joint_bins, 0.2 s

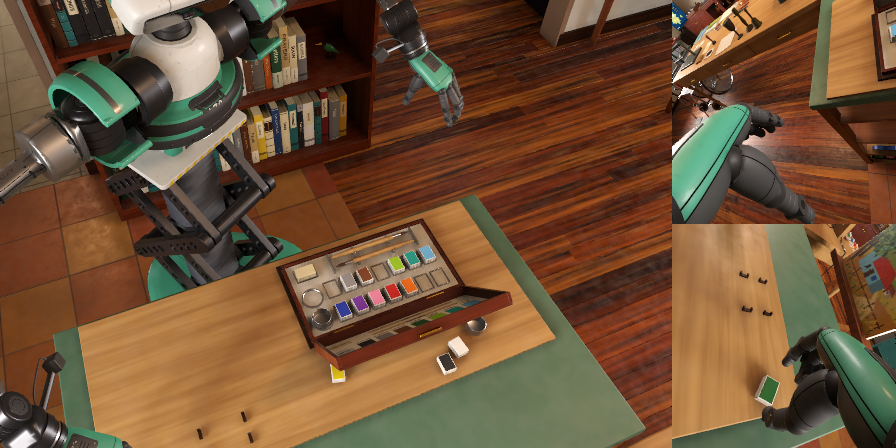R joints 95 96 -99 75 124 -57 -58, 424 -603 59, -1 0 -100, 91 42 -1, 36, tips 15 11 124, 15 82 125, 6 43 75, -10 40 66, -21 39 59. L joints 86 94 -75 128 70 -62 39, 449 342 148, 1 0 -100, -100 -1 -1, 96, tips 15 12 123, 21 -106 124, 4 -106 125, -13 -107 122, -28 -104 102. Torso joints 241. Base. Camera 883 -636 1075, -35 50 -79, 82 58 0

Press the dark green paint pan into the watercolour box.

127 127 126 126 132 130 123 95 128 128 128 128 128 128 128 128 128 128 128 128 128 128 128 128 128 128 128 128 128 128 255 128 128 128 128 128 128 128 128 128 128 128 128 128 128 128 128 128 128 128
